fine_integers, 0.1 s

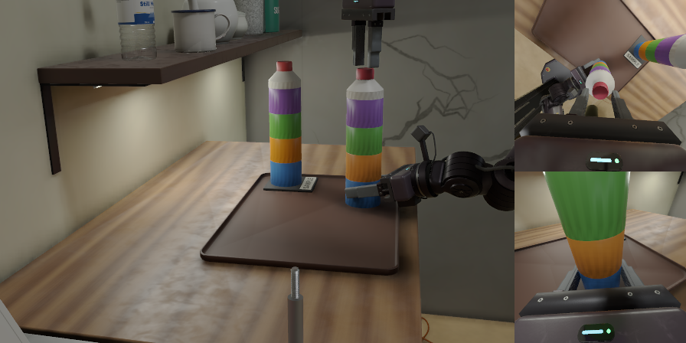R 497 59 36, 96 6 -28, 6 -100 0, 68. L 494 60 287, 0 0 -100, 87 -49 0, 42. Base. Camera -54 1026 393, 62 -73 -28, -77 -64 -3
49746,5927,3576,-24820,-752,-18699,6765,49357,5983,28731,-27069,-15914,-94,4178,0,0,0

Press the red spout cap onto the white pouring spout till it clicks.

49746,5933,3585,-24814,-750,-18702,5900,49387,5957,28942,-27061,-15903,-81,4178,4,-10,3
